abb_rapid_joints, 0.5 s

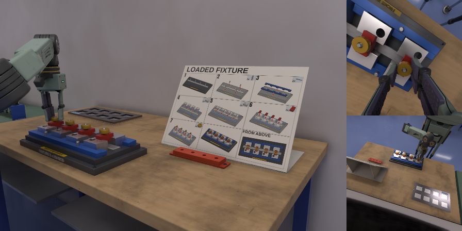R joints 85 102 -60 132 -61 103 -162, 517 -85 960, 0 0 -100, -58 82 0, 28. Torso joints 596. Base. Camera 95 -1037 1164, 72 66 -22, 67 -74 -2
MoveAbsJ [85.1,101.7,-59.7,131.9,-60.6,103.3,-161.8], vmax, fine, tool0;
g_MoveTo 28.3;
Set_torso [596.1];
Set_base [0.0,0.0,0.0];

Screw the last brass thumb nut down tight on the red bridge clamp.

MoveAbsJ [88.3,107.9,-62.1,131.9,-58.1,97.3,-136.4], vmax, fine, tool0;
g_MoveTo 0.2;
Set_base [0.1,0.0,0.0];
